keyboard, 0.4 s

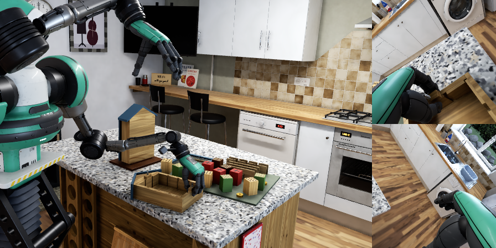R -75 82 921, 0 100 0, 97 0 -24, 96, tips 15 -12 123, 21 106 124, 4 106 125, -13 107 122, -28 104 102. L 47 554 1233, -1 100 -1, -86 -1 50, 9, tips 15 -36 124, 23 -60 125, 7 -60 125, -10 -43 56, -22 -41 51. Base. Camera 608, 1 23 97, 100 -5 0

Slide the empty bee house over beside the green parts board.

L> d66 s35 x9
